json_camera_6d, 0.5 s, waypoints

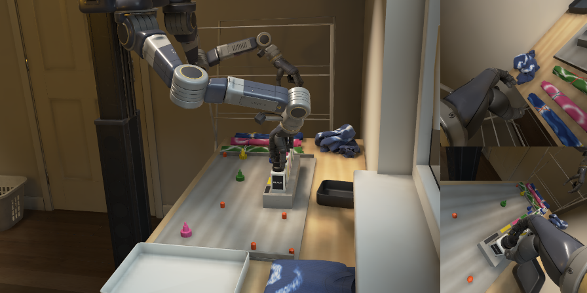R 181 46 1491, 5 95 31, -24 -29 93, 37, tips 15 20 125, 23 73 126, 6 73 126, -10 40 66, -21 39 59. L 292 -239 2082, 5 95 31, -88 -10 46, 60, tips 15 -9 124, 24 -84 125, 7 -84 125, -10 -40 66, -22 -39 60. Base. Camera 674, -5 -95 -32
{"right": {"position": [0.181, 0.046, 1.491], "rotation": [-0.970, 0.121, -0.212, -0.239, -0.295, 0.925], "gripper": 0.037, "thumb": [0.015, 0.020, 0.125], "index": [0.023, 0.073, 0.126], "middle": [0.006, 0.073, 0.126], "ring": [-0.010, 0.040, 0.066], "little": [-0.021, 0.039, 0.059]}, "left": {"position": [0.292, -0.239, 2.082], "rotation": [-0.465, 0.303, -0.832, -0.884, -0.102, 0.457], "gripper": 0.060, "thumb": [0.015, -0.009, 0.124], "index": [0.024, -0.084, 0.125], "middle": [0.007, -0.084, 0.125], "ring": [-0.010, -0.040, 0.066], "little": [-0.022, -0.039, 0.060]}, "base": [0.000, 0.000, 0.000]}

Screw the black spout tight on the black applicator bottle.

{"right": {"position": [0.180, 0.045, 1.492], "rotation": [-0.461, 0.303, -0.834, -0.886, -0.106, 0.451], "gripper": 0.037, "thumb": [0.015, 0.020, 0.125], "index": [0.023, 0.073, 0.126], "middle": [0.006, 0.073, 0.126], "ring": [-0.010, 0.040, 0.066], "little": [-0.021, 0.039, 0.059]}, "left": {"position": [0.292, -0.240, 2.083], "rotation": [-0.465, 0.302, -0.832, -0.884, -0.102, 0.457], "gripper": 0.060, "thumb": [0.015, -0.009, 0.124], "index": [0.024, -0.084, 0.125], "middle": [0.007, -0.084, 0.125], "ring": [-0.010, -0.040, 0.066], "little": [-0.021, -0.039, 0.060]}, "base": [0.000, 0.000, 0.000]}
